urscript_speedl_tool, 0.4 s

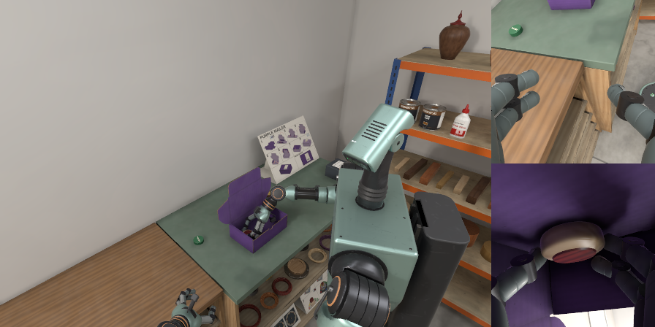R -31 982 1018, -63 69 -35, 39 -12 -91, 47, tips 0 -34 146, 12 34 147, -12 25 145. L -179 878 601, 22 53 82, 86 30 -42, 66, tips 0 42 146, 12 -40 146, -12 -41 147. Base. Camera 1008, -2 51 86, 100 4 0

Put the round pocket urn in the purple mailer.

speedl(in_tool([0.000, 0.000, 0.000, 0.00, 0.00, 0.00]), a=5) # right
rq_move(145) # right
set_thumb([0.000, -0.023, 0.002]) # right
set_index([0.000, 0.029, 0.004]) # right
set_middle([0.000, 0.008, 0.000]) # right
speedl(in_tool([0.000, 0.000, 0.000, 0.00, 0.00, 0.00]), a=5) # left
rq_move(121) # left
set_thumb([0.000, 0.000, 0.000]) # left
set_index([0.000, 0.000, 0.000]) # left
set_middle([0.000, 0.000, 0.000]) # left
set_base([0.000, 0.000, 0.000])
